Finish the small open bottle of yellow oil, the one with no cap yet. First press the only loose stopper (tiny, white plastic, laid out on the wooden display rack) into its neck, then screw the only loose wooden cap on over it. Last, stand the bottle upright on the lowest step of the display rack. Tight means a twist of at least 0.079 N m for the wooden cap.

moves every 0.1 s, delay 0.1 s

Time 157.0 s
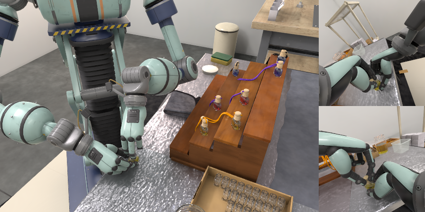C536 R478649383568562540552499414005t515533624i515561626m507545563r490543556e356614419 L477640383500600499508501600005t516464624i523447625m505442626r490457556e522620473

L502502502500545500500t497487496i500502499m500509496
L502502502500546500500
L502502501501545500500
L502501501501545500500
L502501501501546501500t495487496
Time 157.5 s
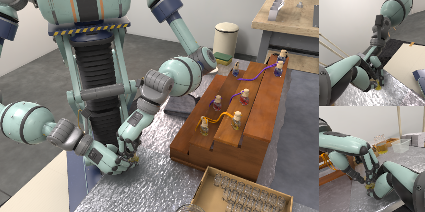C536 R478649383568562540552499414005t515533624i515561626m507545563r490543556e356614419 L477640384501600500582499558005t517464624i524447625m505442625r490457556e537605465

L501501500500545501500
L501501500500545500500
L501501501500545500500
L501501500501545500500
L501501500501545500500
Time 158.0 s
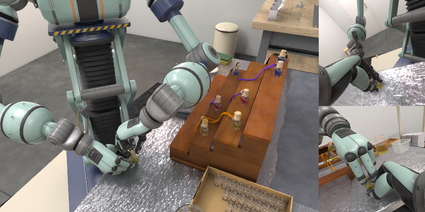C536 R478649383568562540552499414005t515533624i515561626m507545563r490543556e356614419 L478640384500600499598500479005t517464625i524447625m505442625r490457556e532596448

L500501500500546500500
L499501500500545500500e470469461
L499500500500538499500e476465465
L500500500500529499500t494487495m501508496e479470473
L500501501500517500500
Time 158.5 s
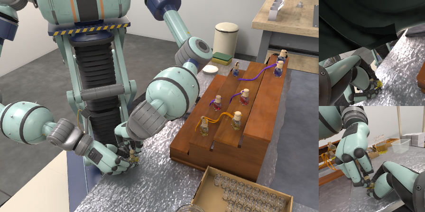C536 R478649383568562540552499414005t515533624i515561626m507545563r490543556e356614419 L478640383500600500556500417005t517464625i524447625m505442625r490457556e522583433

hold
hold
hold
Lt498494498i500501500m499505498
Lt501500500i500499500m500501500
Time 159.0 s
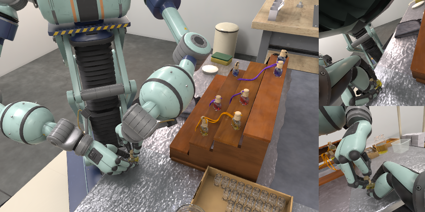C536 R478649383568562540552499414005t515533624i515561626m507545563r490543556e356614419 L478640383500600500548500412005t515464624i524447625m507440625r490457556e522581432

Lm500499500
Lt500501500i500499500
Li500499500m500499500
Lt499501500i500498500m500499500
Lt499505500i500494500m500495500
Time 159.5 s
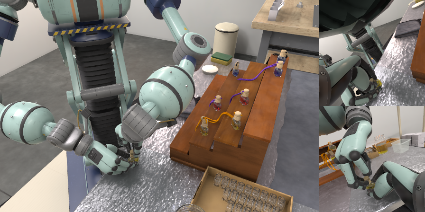C536 R478649383568562540552499414005t515533624i515561626m507545563r490543556e356614419 L478641383500600500548500412009t516466625i524445625m507438626r490457556e522582432

Lt499510499i501487500m500491499r500502505
Lt499510499i500484500r500501505
Lt500506500i500491501m500497500r500501505
L500498502t500501500m500501500r500501506
Li499502500
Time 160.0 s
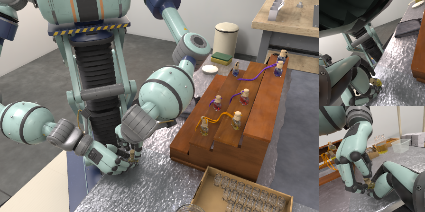C536 R478649383568562540552499414005t515533624i515561626m507545563r490543556e356614419 L478641383500600500548500412031t515476624i524430625m507430625r490459561e521582432

L500499502500494500500t500499500e497495496
L500499502500484500500i500501500e505494499
Rt502515496 L500499501500472500500r500500501
L500499501500460500500
L500500502500452500500
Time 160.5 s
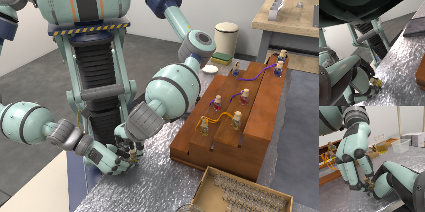C536 R478649383568562540552499414005t515533624i515561626m507545563r490543556e356614419 L478641383500600500572500431028t515475624i524432625m507431625r490460566e530582437

L500500502500449500500
Rt501513496i502486496 L500500502499449501500
Rt501512496i502488496 L500499501499452501500
Rt501510497i502489497 L499499501500453501500m499500500
Rt501509497i502490497 L498499502500454501500e506522527
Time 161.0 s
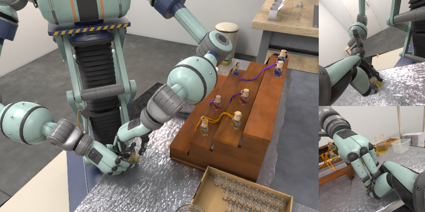C536 R478649383568562540552499414005t515533624i515561626m507545563r490543556e356614419 L478641383501600500599499515028t515475624i524432625m507432625r490460566e546589455

L498500502499455500500e490539529
L499500502500454500500e479544527
Rt500512496i501488496 L500500502500454500500
Rt501514496i502486496 L500500501500453500500e476528511
Rt501515495i502485495 L499500500500451500500m500499501
